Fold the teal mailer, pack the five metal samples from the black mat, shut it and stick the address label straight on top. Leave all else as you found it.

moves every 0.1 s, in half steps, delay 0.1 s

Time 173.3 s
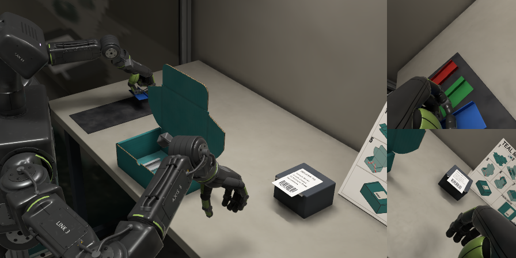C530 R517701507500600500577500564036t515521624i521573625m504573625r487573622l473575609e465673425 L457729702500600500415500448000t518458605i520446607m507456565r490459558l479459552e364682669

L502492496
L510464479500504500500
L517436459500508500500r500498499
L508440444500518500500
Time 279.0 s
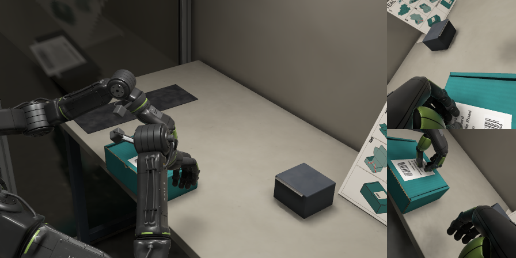C530 R489701524500600500546500589047t515516624i521578625m504577625r487578622l472580609e476703447 L479716588499600500401499514007t515465624i521443625m504442625r488441622l472439610e390701607

hold
L498506504
L498506504502498500500i500496501
Lt502501501m500497502
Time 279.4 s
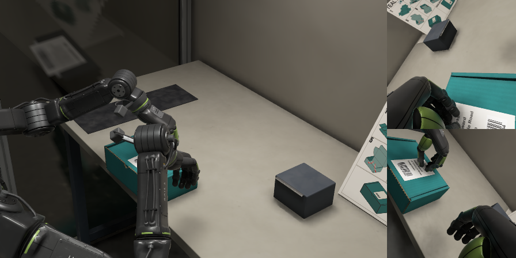C530 R489701525500600500546500589047t515516624i521578625m504577625r487578622l472580609e476703447 L479716588500600500401500514006t513464623i521443625m504443625r488441622l472439610e390701607

Li500495502
hold
Lt502502501i500495502m499496502
hold
Lt502501500
Lt501501500i501494501
Lm500496501
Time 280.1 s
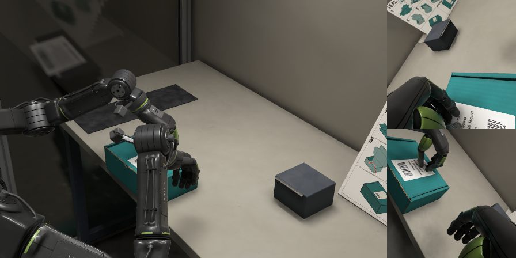C530 R489701524500600500546500589047t515516624i521578625m504577625r487578622l472580609e476703447 L479716588500600500401500514008t516465624i521443625m504442625r488441622l472439610e390701607

hold
Lt499500500
hold
hold
Lm500497502
Lt498500500
Li500495502
hold
hold
hold
Lt501500500i499495501
hold
hold
hold
Li500496501
hold
Li501496501
hold
Lm500497501
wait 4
Li500497501
hold
hold
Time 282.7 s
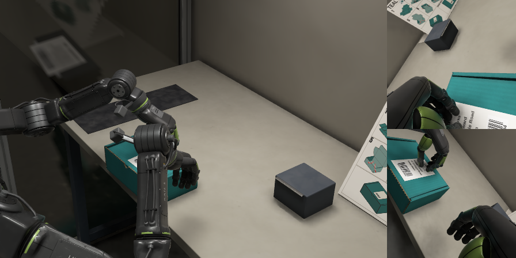C530 R489701525500600500546500589047t515516624i521578625m504577625r487578622l472580609e476703447 L479716588500600500401500514009t515465624i521441626m504441625r488441622l472439610e390701607

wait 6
Lm499498501
hold
hold
Lm500498501
hold
Li501497500
hold
Lm500499501
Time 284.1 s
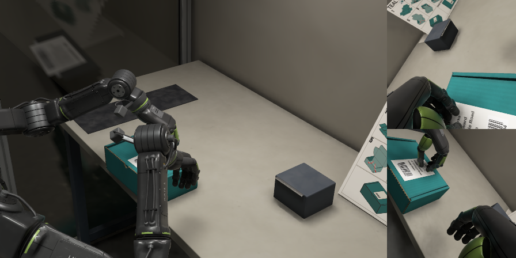C530 R489701525500600500546500589047t515516624i521578625m504577625r487578622l472580609e476703447 L479716588500600500401500514010t515465624i522440625m504441625r488441622l472439610e390701607

Li500499501
hold
hold
Li499500500
hold
Lm501498501
hold
hold
hold
Lm500498501
hold
Li500500501m499498501
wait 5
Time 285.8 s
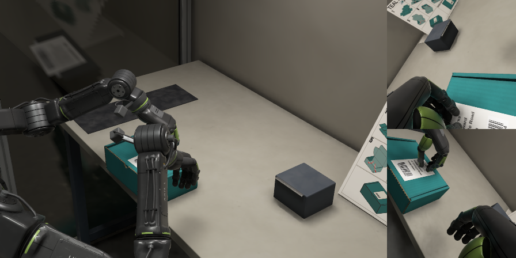C530 R489701525500600500546500589047t515516624i521578625m504577625r487578622l472580609e476703447 L480716588501600500401501514009t515465624i521441626m504441626r488441622l472439610e390701607

Li501499500
Lm500499501
hold
Li500500499
hold
Lm500499500
hold
hold
Lm500500501
hold
hold
hold
Lm500500501
hold
Lm500501501
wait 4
Lm500500501
hold
Lt499500501
hold
Lt499500500
Lt500501499
R496498504t500508500i500491500m500492500r500491500l500490500 L492498505t500509499i500493500m500492500r500493500l500493500
